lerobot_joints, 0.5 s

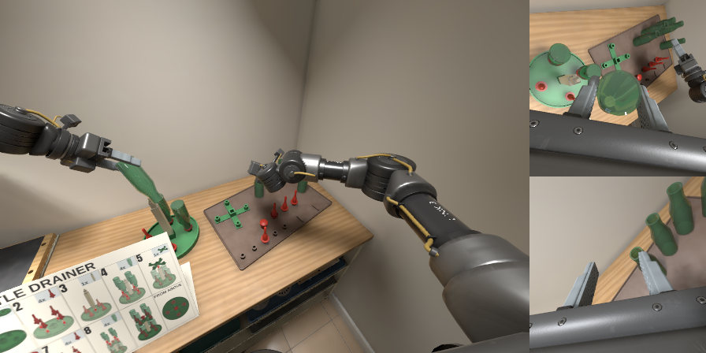R joints 79 21 -91 89 -33 -59 -33, 736 -81 247, 88 9 -47, -14 -90 -41, 56. L joints 118 57 -109 100 -51 21 -45, 605 307 401, 40 -52 -76, -24 -85 46, 49. Torso joints 857. Base. Head -9 40. Camera 134 -13 712, 75 -12 -65, -15 -99 0
{"right_j1.pos": 78.6, "right_j2.pos": 20.5, "right_j3.pos": -90.8, "right_j4.pos": 89.0, "right_j5.pos": -33.4, "right_j6.pos": -58.7, "right_j7.pos": -32.9, "right_grip.pos": 51, "left_j1.pos": 118.4, "left_j2.pos": 57.4, "left_j3.pos": -108.5, "left_j4.pos": 99.7, "left_j5.pos": -50.6, "left_j6.pos": 20.5, "left_j7.pos": -44.7, "left_grip.pos": 44, "t1.pos": 856.8, "forward.pos": 0.0, "left.pos": 0.0, "turn_left.pos": 0.0, "pan.pos": -8.7, "tilt.pos": 40.2}

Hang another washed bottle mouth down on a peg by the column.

{"right_j1.pos": 77.7, "right_j2.pos": 7.0, "right_j3.pos": -92.9, "right_j4.pos": 65.3, "right_j5.pos": -45.1, "right_j6.pos": -57.2, "right_j7.pos": -40.1, "right_grip.pos": 51, "left_j1.pos": 114.8, "left_j2.pos": 65.2, "left_j3.pos": -115.6, "left_j4.pos": 106.8, "left_j5.pos": -44.2, "left_j6.pos": 3.4, "left_j7.pos": -67.2, "left_grip.pos": 36, "t1.pos": 856.6, "forward.pos": 0.0, "left.pos": 0.0, "turn_left.pos": 0.0, "pan.pos": -8.8, "tilt.pos": 40.2}
